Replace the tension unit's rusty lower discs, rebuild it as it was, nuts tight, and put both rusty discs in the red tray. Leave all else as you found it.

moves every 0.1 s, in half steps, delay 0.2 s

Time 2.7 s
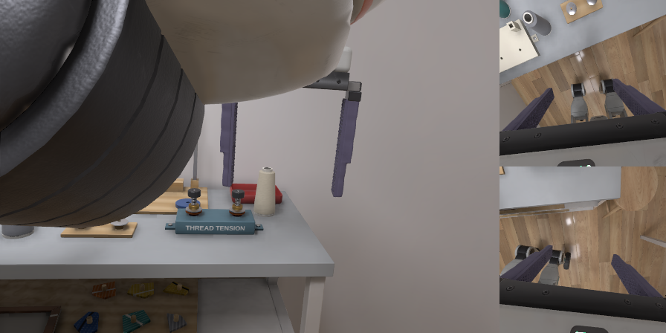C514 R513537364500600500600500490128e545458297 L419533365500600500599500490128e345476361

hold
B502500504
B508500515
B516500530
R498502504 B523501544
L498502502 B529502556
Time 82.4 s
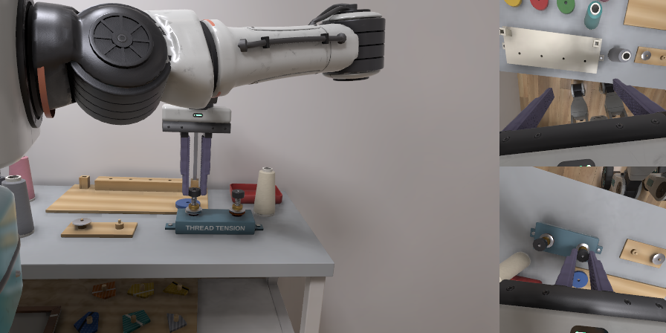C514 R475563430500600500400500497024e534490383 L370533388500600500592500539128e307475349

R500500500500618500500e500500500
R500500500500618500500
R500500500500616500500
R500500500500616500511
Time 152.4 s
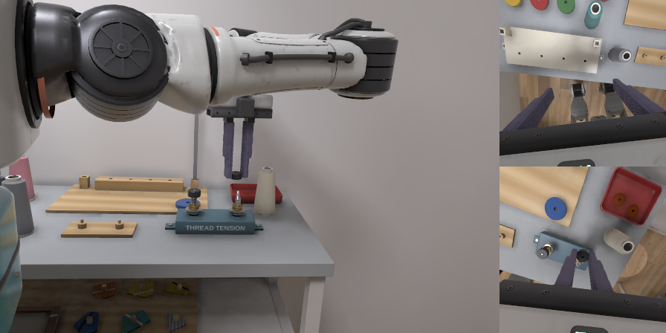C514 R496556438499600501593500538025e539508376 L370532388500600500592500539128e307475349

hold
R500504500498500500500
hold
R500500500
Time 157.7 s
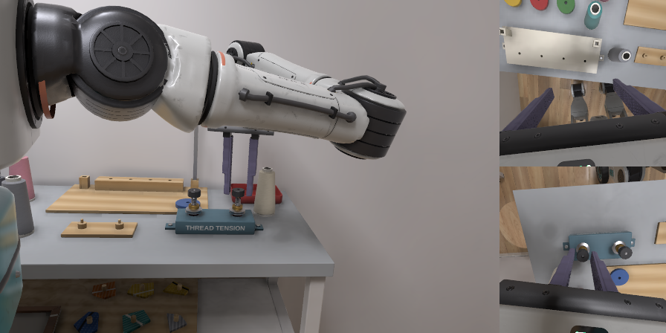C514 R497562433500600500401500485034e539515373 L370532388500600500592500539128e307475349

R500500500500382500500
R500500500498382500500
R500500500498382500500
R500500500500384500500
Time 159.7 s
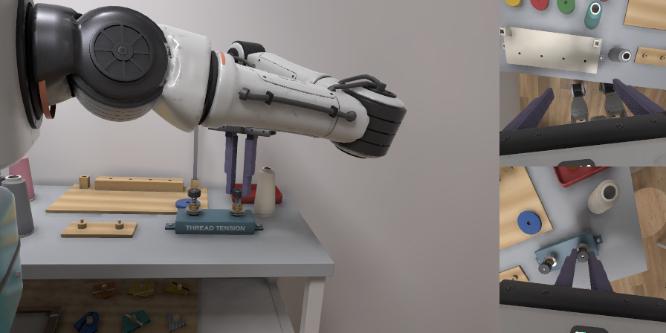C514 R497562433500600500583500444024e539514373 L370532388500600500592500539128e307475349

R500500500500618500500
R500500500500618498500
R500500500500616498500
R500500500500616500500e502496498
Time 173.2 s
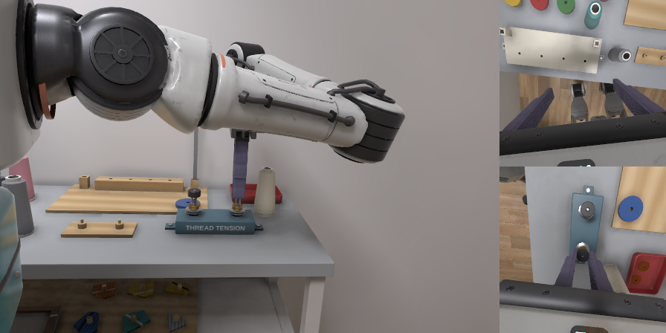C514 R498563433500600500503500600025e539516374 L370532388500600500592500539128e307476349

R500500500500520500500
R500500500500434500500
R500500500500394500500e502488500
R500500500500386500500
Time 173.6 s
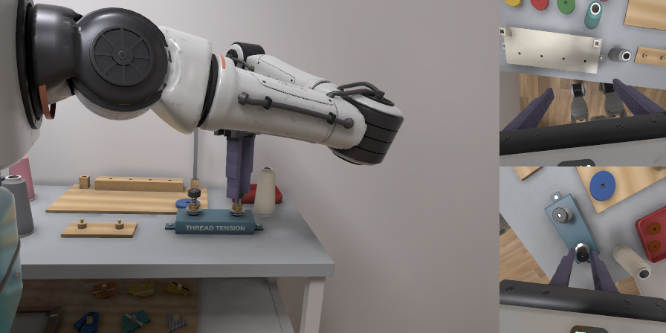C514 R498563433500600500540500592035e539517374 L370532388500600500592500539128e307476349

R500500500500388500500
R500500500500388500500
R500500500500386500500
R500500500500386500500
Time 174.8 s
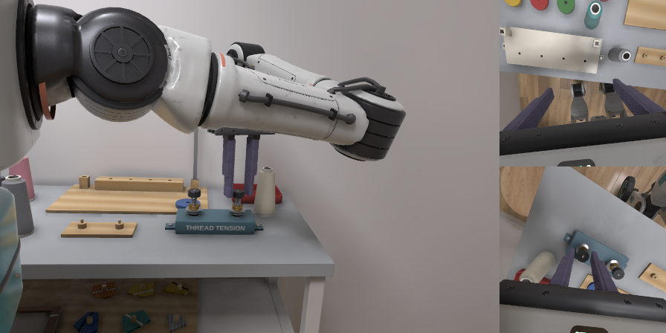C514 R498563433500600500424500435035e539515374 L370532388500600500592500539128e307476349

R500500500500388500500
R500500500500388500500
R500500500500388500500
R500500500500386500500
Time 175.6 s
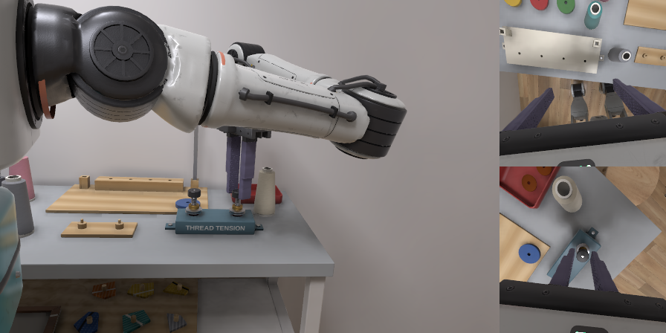C514 R497563433500600500575500434035e539515373 L370532388500600500592500539128e307476349

R500500500500484500500
R500500500500570500500e502496498
R500500500500610500500
R500500500500618500500
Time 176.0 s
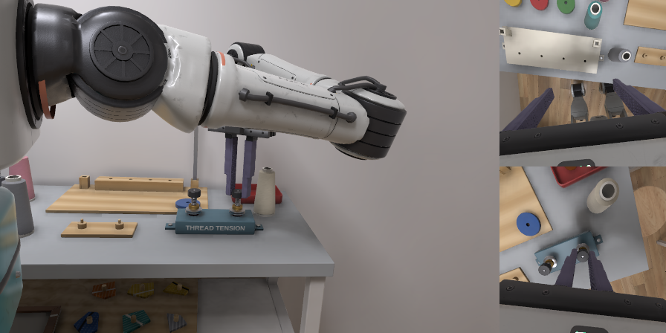C514 R497563433500600500589500454024e539515373 L370532388500600500592500539128e307476349

R500500500500618500500
R500500500500616500500
R500500500500616500500
R500500500500618500500
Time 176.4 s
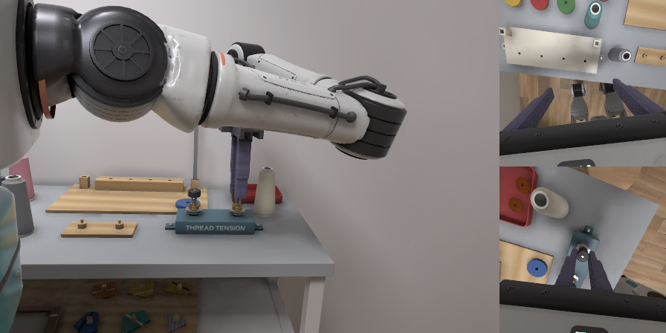C514 R497563433500600500510500400024e539515373 L370532388500600500592500539128e307475349

R500500500500618500500e502496498
R500500500500616500500
R500500500500616500500
R500500500500618500500
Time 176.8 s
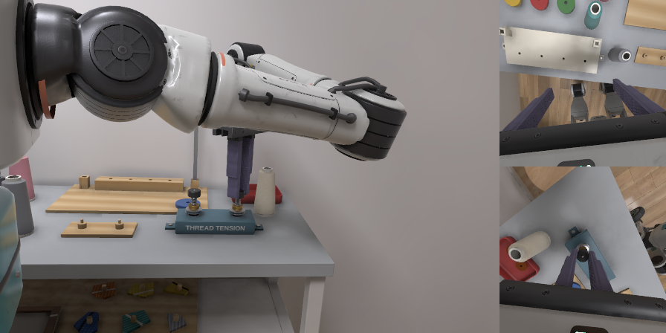C514 R497563433500600501429500430024e539515373 L370532388500600500592500539128e307475349

R500500500500618500500
R500500500500618500500
R500500500500616500500
R500500500500616500500
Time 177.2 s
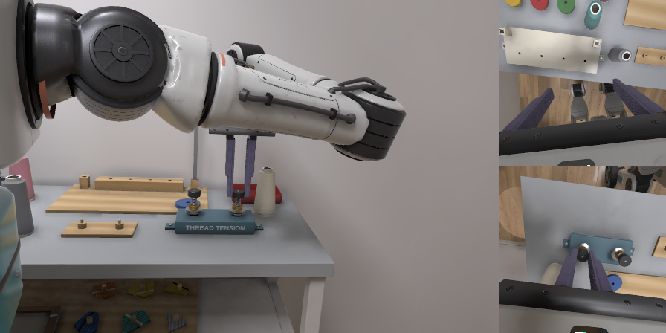C514 R497563433500600500400500501024e539516373 L370532388500600500592500539128e307475349

R500500500500618502500e500496500
R500500500500618500500
R500500500500618500500
R500500500500612500500
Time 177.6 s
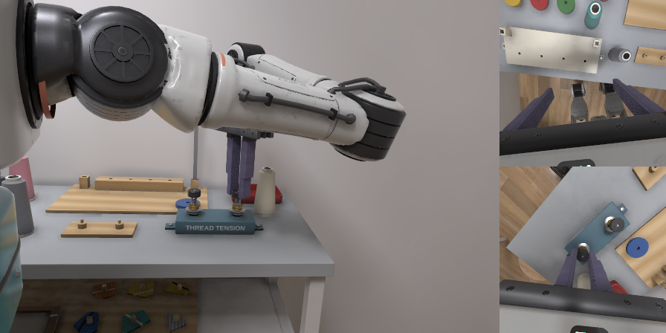C514 R497563433500600500446500584024e539515373 L370532388500600500592500539128e307475349

R500500500500572500500
R500500500500528500500
hold
hold
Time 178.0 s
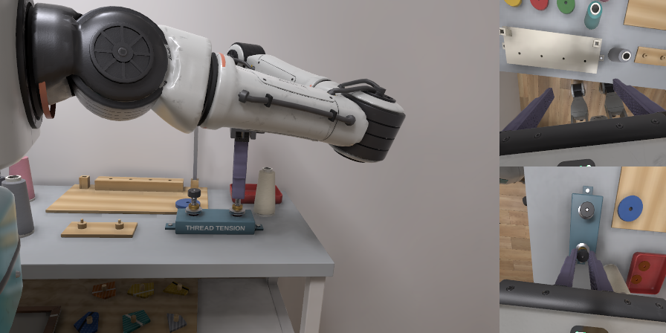C514 R497563433500600500494500600024e539516373 L370532388500600500592500539128e307475349

R500500500500504500515
hold
hold
hold
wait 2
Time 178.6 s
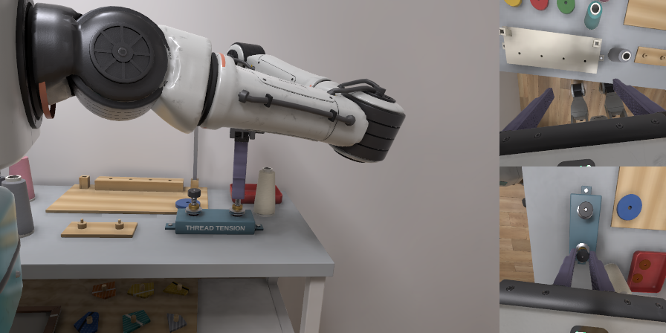C514 R497563433500600500495500600038e539516373 L370532388500600500592500539128e307475349

R500490500
R500474500
R500448500
R500420500
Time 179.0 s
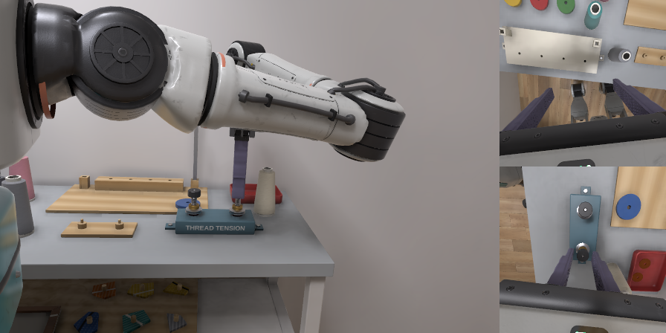C514 R497562433500600500496500600039e539516374 L370532388500600500592500539128e307475349

R500426500
R500464500
Re496502506
Re496514504
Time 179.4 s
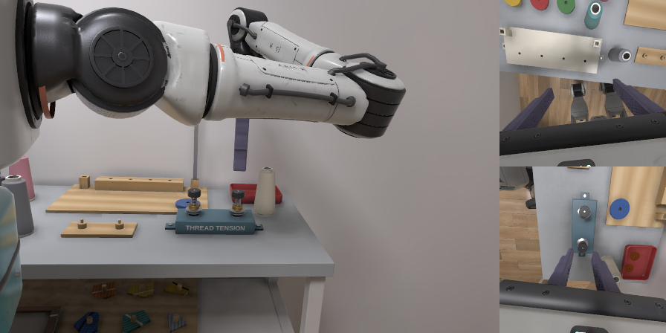C514 R497547433500600500496500600039e539508376 L370532388500600500592500539128e307475349

R500500500e496516504
R500494498500500500531e496506506
R500458498500498500500e502466502
R496426496500492500500
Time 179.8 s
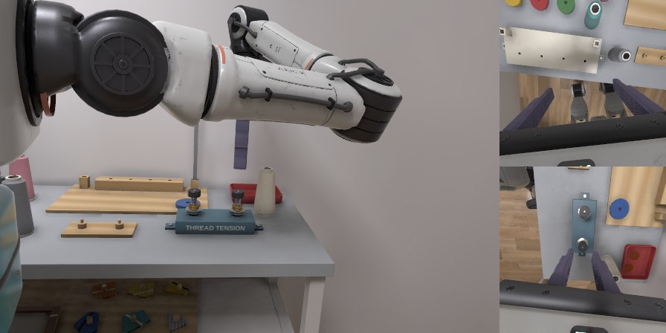C514 R497547433500600500496500600039e538510377 L370533388500600500592500539128e307476349

R489440491500488498500e502422496
R491476489500486498500e507442480
R501494486500488500500e508462473
R501496484500490502500e507476478
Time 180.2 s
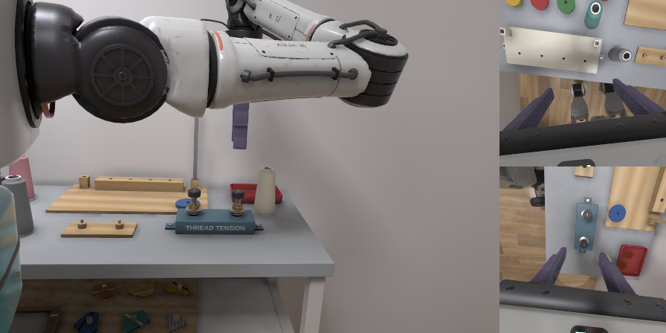C514 R496536431501600500488500599070e539495376 L370533388500600500592500539128e307476349

R497496484500488502500e505482482
R495494486500486500500e503484486
R495494486498486500500e501484490
R495496486498488500500e501482488
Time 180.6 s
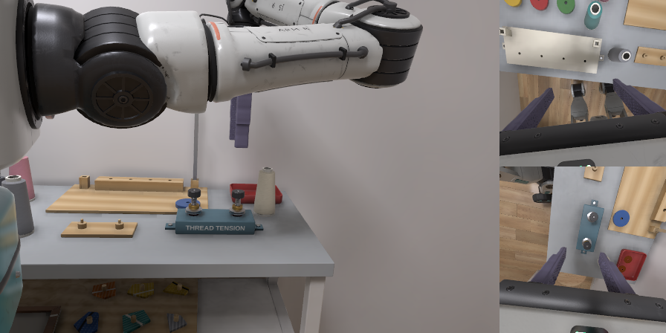C514 R496535428500600501481500598070e540491372 L370532388500600500592500539128e307475349

R495494488500488500500e501482488
R495494486500486500500e501484488
R490494467500468500500e502462466
R478498433500436500500e506460443
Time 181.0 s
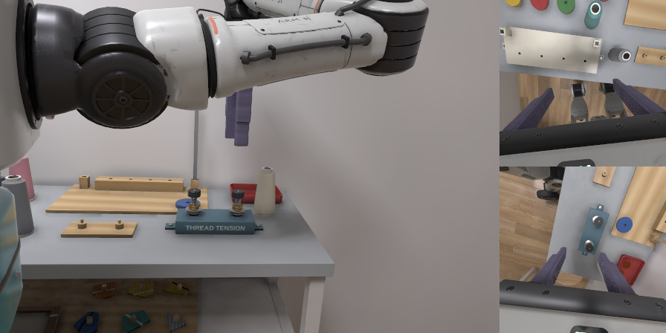C514 R495533424500600500469500595070e540487369 L370532388500600500592500538128e307475349

R475498423500426500500
R480500441500442502500
R490500467498466502500
R495500486
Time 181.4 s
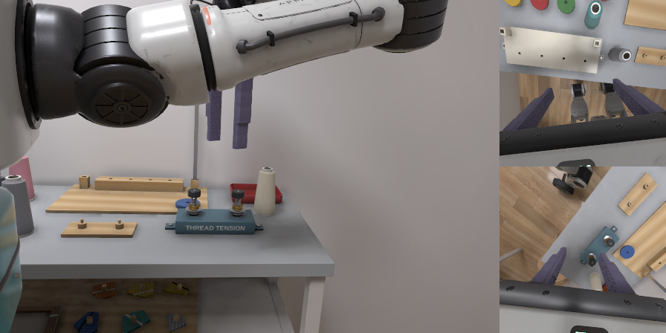C514 R490533411500600501430500571070e542481358 L370532388500600500592500539128e307476349

hold
R500500500500500500500
hold
hold
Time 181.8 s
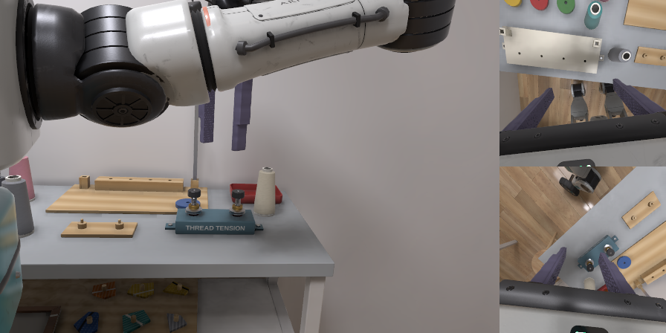C514 R490533409500600500426500567070e542481357 L370532388500600500592500539128e307476349

hold
hold
hold
hold
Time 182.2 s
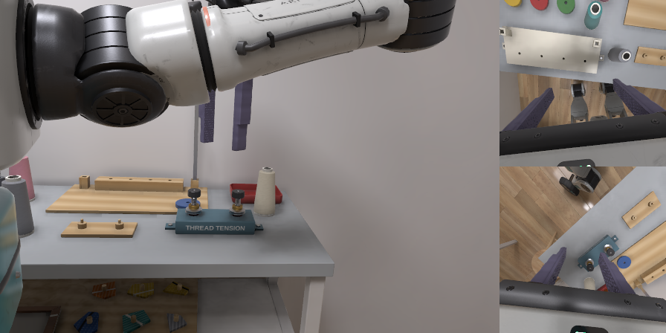C514 R490533409500600500426500567070e542481357 L370532388500600500592500539128e307476349

hold
hold
hold
hold
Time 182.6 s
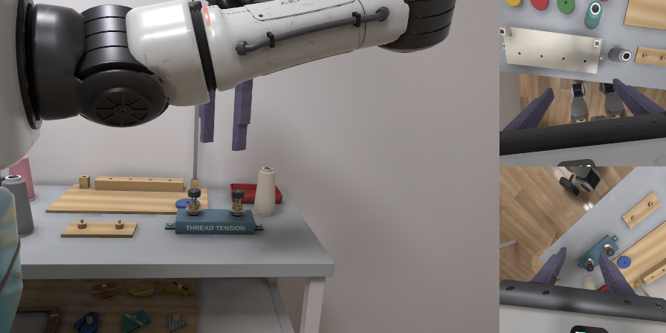C514 R490533409500600500426500567070e542481357 L370532388500600500592500539128e307476349

done
